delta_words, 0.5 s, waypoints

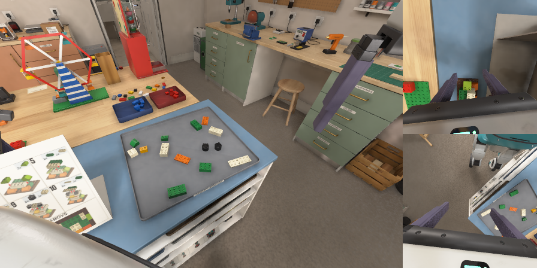R 268 180 183, 0 100 0, -94 0 34, 128. L -607 471 301, 0 100 0, 69 0 -72, 77. Base. Head 20 45. Camera 1368, 0 71 71, 100 0 0

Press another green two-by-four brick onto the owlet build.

R right 0 L right 157 down 9 away 120 ccw 20 B500500500 E499500
